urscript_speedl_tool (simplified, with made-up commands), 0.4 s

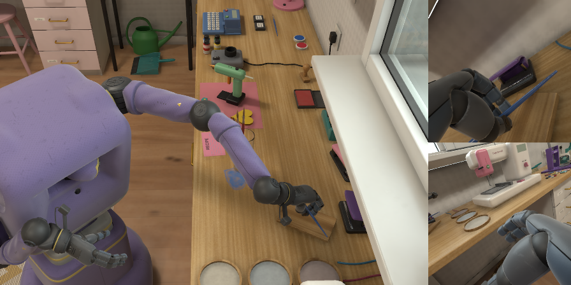R -276 1004 657, 72 51 46, 55 -2 -84, 83, tips 17 -11 104, 26 92 107, 7 92 107. L 275 1002 776, 27 95 13, -89 30 -35, 2, tips 17 -30 105, 26 -48 106, 7 -48 106. Camera 1069, 0 68 73, 100 0 0

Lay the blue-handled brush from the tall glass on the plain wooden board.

right: speedl(in_tool([0.000, 0.000, 0.000, 0.00, 0.00, 0.00]), a=5)
right: rq_move(0)
right: set_thumb([0.000, 0.000, 0.000])
right: set_index([0.000, 0.000, 0.000])
right: set_middle([0.000, 0.000, 0.000])
left: speedl(in_tool([0.021, -0.012, 0.004, 0.04, 0.01, 0.11]), a=5)
left: rq_move(254)
left: set_thumb([0.000, 0.000, 0.000])
left: set_index([0.000, 0.000, 0.000])
left: set_middle([0.000, 0.000, 0.000])
